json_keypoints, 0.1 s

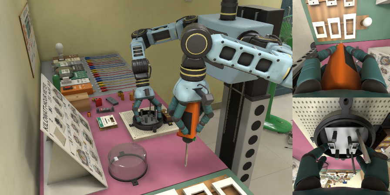R 401 -4 52, 1 43 -90, -100 -1 -2, 67, tips 19 -37 133, 19 47 131, -19 48 131, -19 -48 131. L 432 393 258, 0 0 -100, 100 -9 0, 19, tips 19 18 130, 19 -18 130, -19 -17 130, -19 17 130. Base. Camera 718 868 612, -30 -84 -45, -94 34 -1
{"right": {"points": [400.0, -55.5, 160.9, 445.0, -4.0, 53.0, 357.9, -4.7, 51.6], "thumb": [18.6, -36.7, 133.4], "index": [18.6, 46.6, 131.3], "middle": [-18.6, 48.0, 131.2], "ring": [-18.6, -47.8, 131.4]}, "left": {"points": [431.4, 393.3, 377.9, 451.5, 391.8, 258.0, 412.2, 395.1, 257.9], "thumb": [18.8, 17.6, 130.4], "index": [18.6, -18.0, 130.2], "middle": [-18.6, -16.9, 130.4], "ring": [-18.6, 16.8, 130.4]}, "base": [0.0, 0.0, 0.000]}

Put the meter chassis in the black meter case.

{"right": {"points": [399.2, -56.0, 156.4, 436.8, -4.7, 48.4, 364.6, -5.3, 47.2], "thumb": [18.6, -29.6, 132.7], "index": [18.6, 36.0, 131.6], "middle": [-18.6, 48.2, 131.2], "ring": [-18.6, -48.1, 131.4]}, "left": {"points": [431.1, 393.2, 379.0, 443.8, 392.3, 259.1, 419.3, 394.4, 259.0], "thumb": [17.4, -9.4, 116.9], "index": [20.6, 25.0, 97.2], "middle": [-16.6, 25.1, 100.4], "ring": [-16.6, -26.2, 97.4]}, "base": [0.1, 0.1, 0.001]}
